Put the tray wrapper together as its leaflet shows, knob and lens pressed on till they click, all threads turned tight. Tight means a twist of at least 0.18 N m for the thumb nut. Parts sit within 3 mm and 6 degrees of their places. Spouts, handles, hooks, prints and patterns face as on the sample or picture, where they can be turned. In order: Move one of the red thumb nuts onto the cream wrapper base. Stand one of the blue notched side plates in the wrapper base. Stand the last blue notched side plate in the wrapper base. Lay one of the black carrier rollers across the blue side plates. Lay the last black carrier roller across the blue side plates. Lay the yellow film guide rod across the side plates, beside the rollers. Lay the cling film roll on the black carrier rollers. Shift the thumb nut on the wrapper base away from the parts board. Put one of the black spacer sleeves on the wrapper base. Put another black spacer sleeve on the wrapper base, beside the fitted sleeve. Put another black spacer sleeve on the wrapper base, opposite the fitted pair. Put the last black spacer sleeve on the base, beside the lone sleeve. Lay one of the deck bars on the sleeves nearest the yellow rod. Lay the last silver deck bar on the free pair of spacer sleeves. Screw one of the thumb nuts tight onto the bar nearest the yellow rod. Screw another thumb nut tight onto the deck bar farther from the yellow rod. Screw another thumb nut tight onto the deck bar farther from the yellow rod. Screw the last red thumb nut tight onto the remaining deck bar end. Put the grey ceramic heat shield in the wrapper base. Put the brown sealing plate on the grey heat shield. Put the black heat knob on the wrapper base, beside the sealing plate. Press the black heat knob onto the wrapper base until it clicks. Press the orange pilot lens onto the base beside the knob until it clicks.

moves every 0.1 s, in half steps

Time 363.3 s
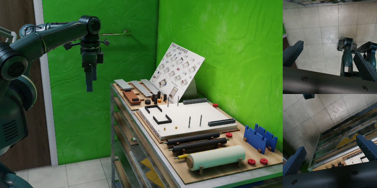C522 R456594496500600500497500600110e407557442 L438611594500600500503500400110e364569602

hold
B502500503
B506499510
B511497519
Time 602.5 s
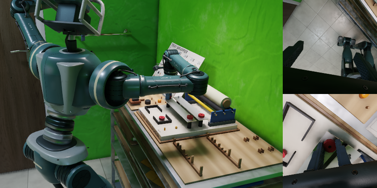C522 R538641582500600500547500588025e555594509 L408583658500600500575500434110e352540609

R500500500500604500500e499492498
R500500500501606502500
R500500500501606502500
R500500500500604500500
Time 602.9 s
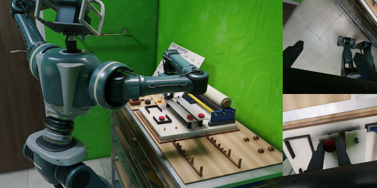C522 R538641582500600500596500529025e555593509 L408583658500600500575500434110e352540609

R500500500500604500500
R500500500500606500500
R500500500500600500500
R500500500501580502500
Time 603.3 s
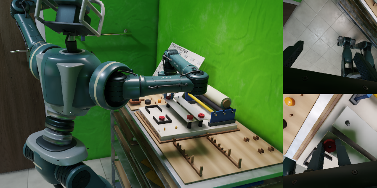C522 R538641582500600500590500456025e555593509 L408583658500600500575500434110e352540609

R500500500501560502500
R500500500500550500500
R500500500501548502500
R500500500501548502500
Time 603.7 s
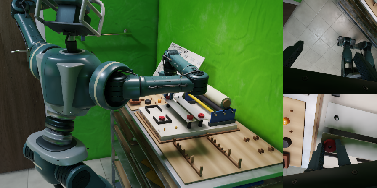C522 R538641582500600500567500426025e555593509 L408583658500600500575500434110e352540609

R500500500500546500500e500494500
R500500500501546502500
R500500500501548502500
R500500500500548500500
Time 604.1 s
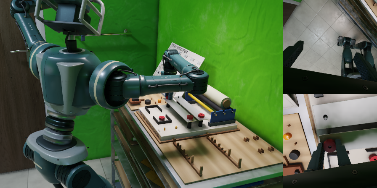C522 R538641582500600500537500407025e555593509 L408583658500600500575500434110e352540609

R500500500501546502500
R500500500501548502500
R500500500500548500500
R500500500500548500500
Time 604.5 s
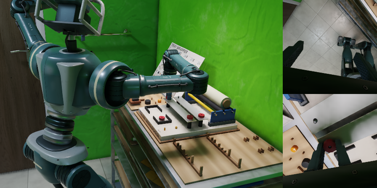C522 R538641582500600500502500400025e555593509 L408583658500600500575500434110e352540609

R500500500500546500500
R500498500500546500500
R500498500500548500500
R500498500500548500500e499492498 Le500502500
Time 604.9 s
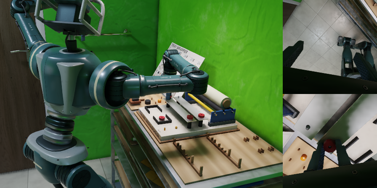C522 R538641582500600500468500405025e555593509 L408583658500600500575500434110e352540609

R500498500500548500500
R500498500500536500500
R500500500500496500500
hold
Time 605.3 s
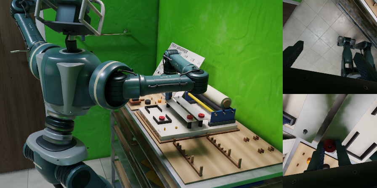C522 R538641582500600500454500411025e554592509 L408583658500600500575500434110e352540609

hold
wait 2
R500500500500498500512
hold
hold
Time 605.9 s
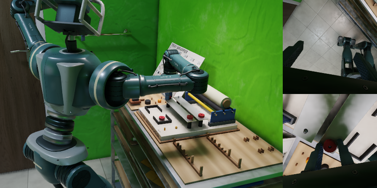C522 R538641582500600500457500410036e555592509 L408583658500600500575500434110e352540609

hold
hold
hold
R500488500
R500474500
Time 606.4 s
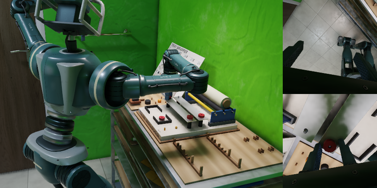C522 R538641581500600500457500410037e554592509 L408583658500600500575500434110e352540609

R500452500
R500434500
R500430500
R500438500
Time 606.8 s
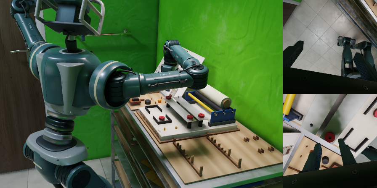C522 R538627582500600500457500410037e554587510 L408583658500600500575500434110e352540609

R500458500
R500474500
R500488500
hold
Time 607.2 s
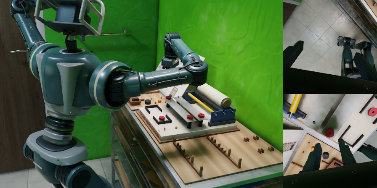C522 R538621582500600500457500410037e553584510 L408583658500600500575500434110e352540609

hold
hold
B500503500
B501507500
B502513500
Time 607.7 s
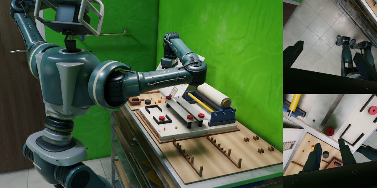C522 R537621582500600500457500410037e553584511 L408583659500600500575500434110e351540610

B503518500
B503522500
B503526500
B504530500
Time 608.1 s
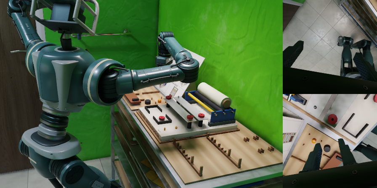C522 R531621589500600500457500410037e546584518 L401583666500600500575500434110e345540617

B504532499
B505535499
B505536500
B505536500
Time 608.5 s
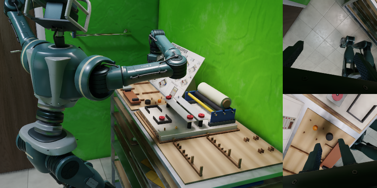C522 R519621602500600500457500410037e537584530 L390583679500600500575500434110e335540629

B505536500
B505535500
B504534500
B504531499
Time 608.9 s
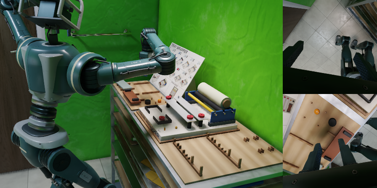C522 R511621613500600500457500410037e526584541 L381583689500600500575500434110e325540641

B504528499
B503524500
R500500500 B503520500
B502515500
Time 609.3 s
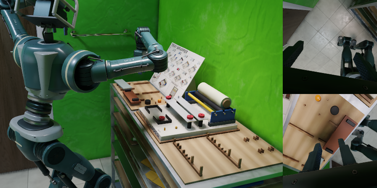C522 R503621621500600500457500410037e519584550 L374583698500600500575500434110e318540649

B501510500
B501505500
hold
hold
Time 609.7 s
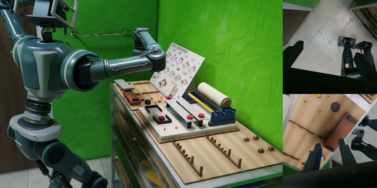C522 R502621623500600500457500410037e517584552 L373583700500600500575500434110e316540651

hold
hold
hold
hold
R501500497
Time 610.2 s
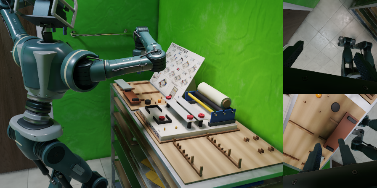C522 R502621623500600500457500410037e517584552 L373583700500600500575500434110e316540651

R504502489500496500500
R507506477500488500500
R514512458500478500500
R520518440500472500503
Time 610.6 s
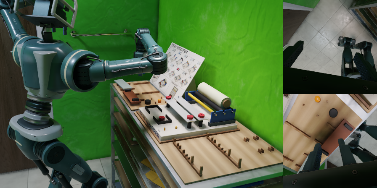C522 R504623616500600500468500405037e518585546 L373583700500600500575500434110e316540651

R524520427500466500500
R526520424500464500500
R525522422500462500500
R525522422500462500500
